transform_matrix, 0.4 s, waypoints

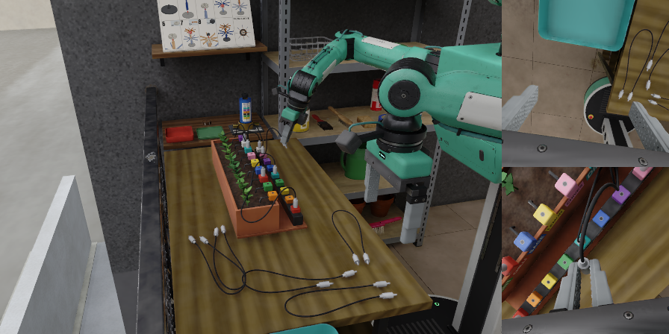R 530 -387 1014, 25 -12 -96, -63 -77 -7, 12. L 580 381 1201, 0 0 -100, 0 -100 0, 110. Base. Camera 902 882 1569, -17 -88 -45, -98 20 -2
right matrix: 0.732 -0.632 0.255 0.530 -0.624 -0.772 -0.119 -0.387 0.272 -0.072 -0.960 1.014; gripper: 0.012
left matrix: 1.000 0.001 -0.002 0.580 0.001 -1.000 0.000 0.381 -0.002 0.000 -1.000 1.201; gripper: 0.110
base: 0.000 0.000 0.000

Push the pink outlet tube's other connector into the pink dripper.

right matrix: 0.682 -0.543 0.489 0.611 -0.466 -0.839 -0.281 -0.436 0.563 -0.036 -0.826 1.011; gripper: 0.000
left matrix: 1.000 0.000 -0.001 0.581 0.000 -1.000 0.000 0.380 -0.001 0.000 -1.000 1.201
